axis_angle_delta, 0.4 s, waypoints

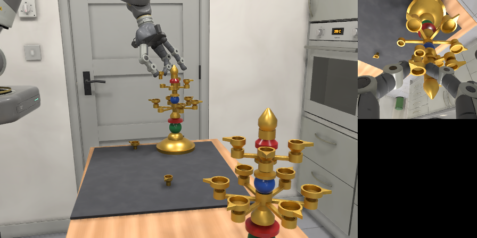R 601 162 308, 26 -29 -92, 74 67 0, 20, tips 0 -22 176, 30 95 176, 0 21 178, -30 95 176. Base. Camera 616 -1077 438, 4 97 -25, 100 -5 -2

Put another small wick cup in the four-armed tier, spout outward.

position: 0.9 -0.2 -1.1; rotation: 0.18 -0.98 0.07 0.5; gripper: 0.6; thumb: 0.0 0.9 -0.3; index: 0.0 0.0 0.0; middle: 0.0 -1.3 -0.5; ring: 0.0 0.0 0.0
base: 0.1 0.0 0.0
